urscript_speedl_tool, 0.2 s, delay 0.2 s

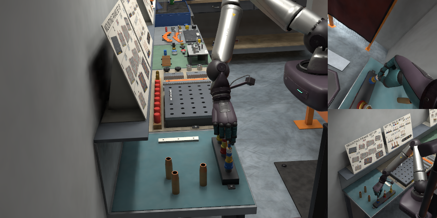R 185 611 967, 6 100 -2, 0 -2 -100, 0, tips 17 43 123, 20 52 125, 6 44 67, -10 41 59, -21 40 54. Base. Camera 753, -3 45 89, 100 6 0

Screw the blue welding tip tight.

speedl(in_tool([-0.003, 0.002, -0.001, 0.00, 0.01, 0.02]), a=5)
rq_move(255)
set_thumb([-0.008, -0.078, 0.022])
set_index([-0.009, 0.070, 0.023])
set_middle([0.000, 0.000, 0.028])
set_ring([0.001, -0.005, 0.010])
set_little([-0.003, 0.001, 0.011])
set_base([0.000, 0.000, 0.00])
